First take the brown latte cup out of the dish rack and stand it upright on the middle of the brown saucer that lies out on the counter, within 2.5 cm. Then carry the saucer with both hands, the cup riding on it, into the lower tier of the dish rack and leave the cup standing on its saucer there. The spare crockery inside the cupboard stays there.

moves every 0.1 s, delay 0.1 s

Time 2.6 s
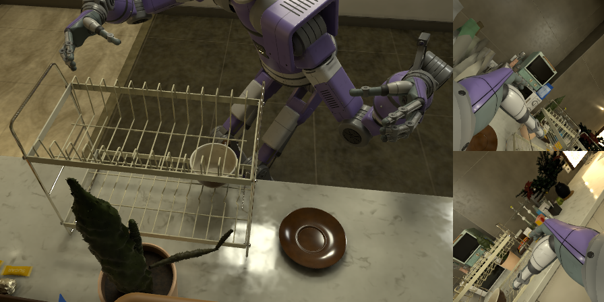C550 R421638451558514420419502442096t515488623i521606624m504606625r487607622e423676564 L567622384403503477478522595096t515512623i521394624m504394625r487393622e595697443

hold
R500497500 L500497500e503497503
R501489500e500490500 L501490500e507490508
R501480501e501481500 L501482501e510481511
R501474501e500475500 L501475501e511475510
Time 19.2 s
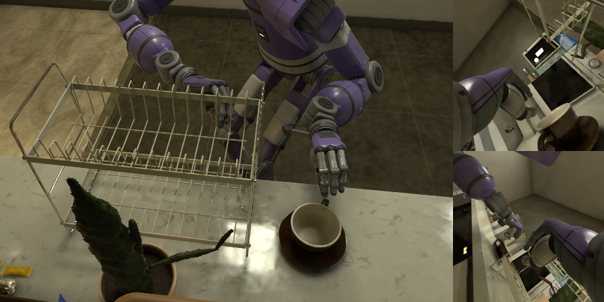C550 R503669418532549419567427483013t515533624i521561625m504561626r488561622e429661521 L556665367496544410517589543024t515473624i521434625m504434626r488433621e605679481

R539524486499501500500 L529509498499528486500
R538525484 L526516499503528486500
R537525482 L523522499505529487500e507494492
R534523481 L518528497504529488500e505498479
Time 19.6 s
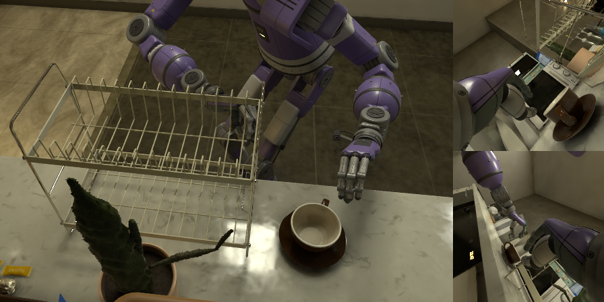C550 R519679411531548418566427483013t515533624i521561625m504561626r488561622e442672513 L566671367470549418549581531024t515473624i521434625m504434626r488433621e611673483

R531522481 L514531496502528488500e506497470
R526519482 L510532496500526488500
R520516485 L506531496499522489500
R514511489 L502524496499515492500
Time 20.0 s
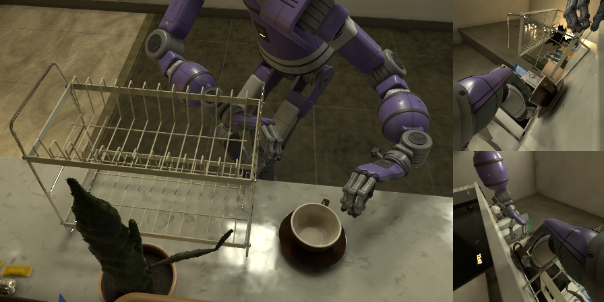C550 R531687404531548418566427483013t515533624i521561625m504561626r488561622e455678506 L570684365452556433569571510024t515473624i521434625m504434626r488433621e612672470

R509507493 L501517497499509494500
R504503497499501500500 L500509499499505496500
hold
R499500500500500500500
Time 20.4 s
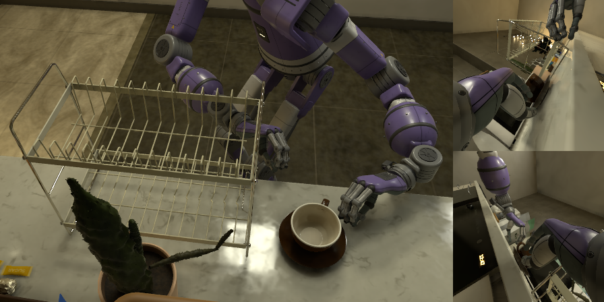C550 R533689402531547417566427483013t515533624i521561625m504561626r488561622e459680506 L570689365449558436574567502024t515473624i521434625m504434626r488433621e612672465

hold
hold
L496503497t500497500i500502500m500504500r499502501
L491505494t500495500i500504500m500505500r499504501
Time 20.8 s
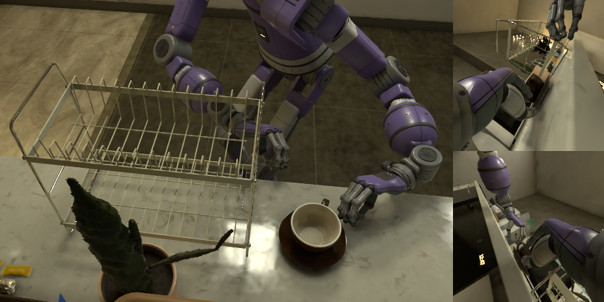C550 R533689402531547418566427483013t515533624i521561625m504561626r488561622e459680505 L570689364449558436574567502023t515472624i521434625m504435626r488433621e612672465

R500500500 L488506491t500495500i500504500r500505500
L488505491t500499500i501500500
L489503492t500494498i500503499m500502499e498500492
L491501493t500499500i500502500m500500499r500501500
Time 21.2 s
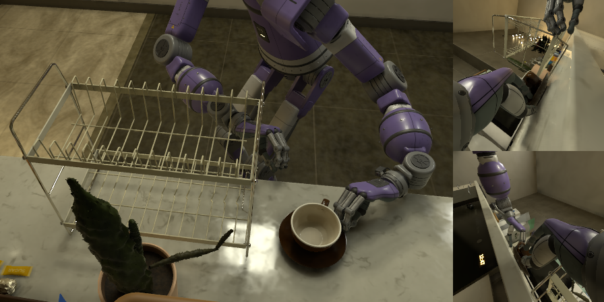C550 R533689402531547418566427483013t515533624i521561625m504561626r488561622e459680505 L565691361449558436574567502014t515467624i521437625m504440625r488438621e610674462

Lt500497500i500501500m500501500
Lt500493498i500503499m500502500r500505500
L499500500t500501500i500500501m500498501r500501500
Li500500501r500499500
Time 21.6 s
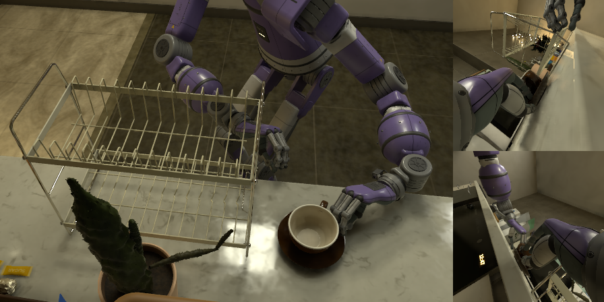C550 R533689402531547418566427483013t515533624i521561625m504561626r488561622e459679505 L564692360449558436574567502009t516465624i521440625m504441625r488441622e610673461

Lt499503501
Li500505500m500504501r500505500
Li500506500m500504500r500505500
Li500506500m500505500r500505500
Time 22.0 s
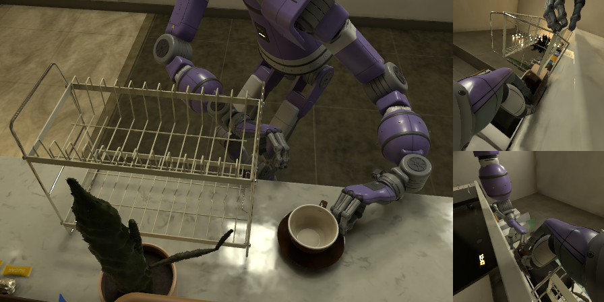C550 R533689402531547418566427483013t515533624i521561625m504561626r488561622e459679505 L563691360449558436574567502010t515468625i521443626m504443626r488443622e610674461

Li500506500m500506500r500505500
Li500505500m500505500r500505500
Lt501492498i500505498m500501499r500506500
Lt502482494i499510495m501501497
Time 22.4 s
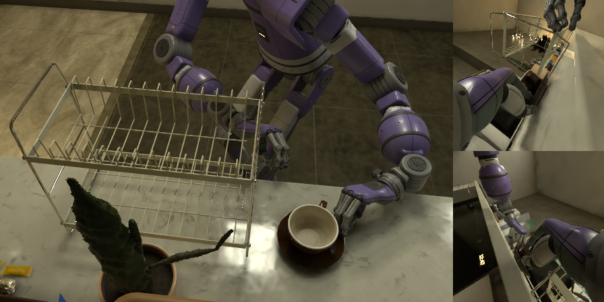C550 R533689402531547418566427483013t515533624i521561625m504561626r488561622e459679505 L563691360449558436574567502004t515467624i521447626m504449625r487449622e610673461

Lt503473489i498515492m501504496
Lt503472488i498517491
Li500519491m500504499r500501500
L500499503500501500500i499520490m500504499
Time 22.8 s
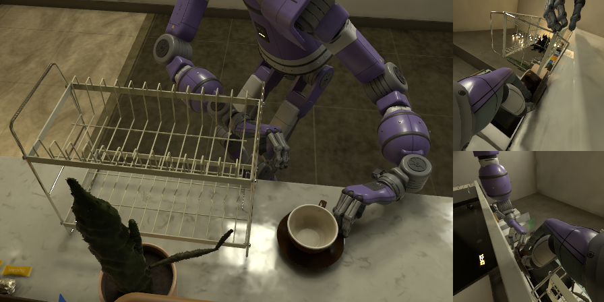C550 R533689402531547418566427483013t515533624i521561625m504561626r488561622e459679505 L564691360449558436574568503000t517462623i522446626m505452622r488451622e610674461

L501500507500504500500t500475489
L502501513499506500500t500476489
L504501520499509500500
L506501526499511501500
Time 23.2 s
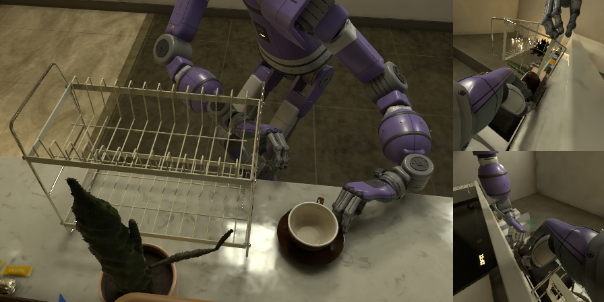C550 R533689402531547418566427483013t515533624i521561625m504561626r488561622e459679505 L564692365444557440573568496000t518462623i523445626m505452622r488452622e610674462

L507502529499512502500
L507502530498512502500
L507501530497511503500e504497510
L507501529497510504500
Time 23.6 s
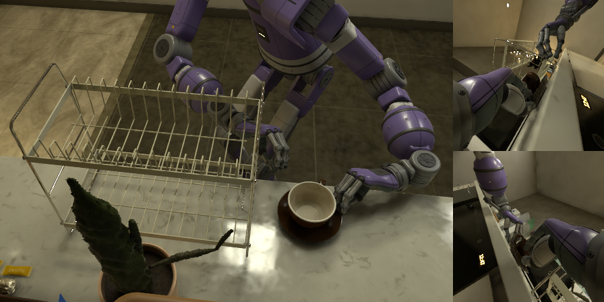C550 R533689402531547418566427483013t515533624i521561625m504561626r488561622e459680505 L566692377433553448569570483000t518461623i523445626m505452622r488452622e611673467

L506501527497509504500t498477489i497521490
L505501522497507503500
L503501515498505502500
L502500509499503502500t498478490i499522490m500503498
